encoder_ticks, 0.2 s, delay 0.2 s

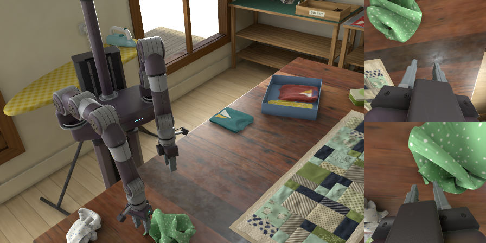R joints -15 76 -2 88 0 17 -111, 479 -77 51, 1 0 -100, 82 58 1, 38. L joints -14 19 37 106 0 18 -77, 375 113 214, 0 0 -100, -100 0 0, 40. Torso joints 853. Base. Camera 1471 -266 1214, -76 31 -56, 43 90 -9
1878,2917,2027,3051,2052,2240,790,38,1892,2267,2472,3248,2050,2247,1177,40,853,0,0,2048

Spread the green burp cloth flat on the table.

1877,2927,2028,3044,2052,2236,791,34,1893,2268,2472,3248,2050,2248,1176,40,853,0,0,2048
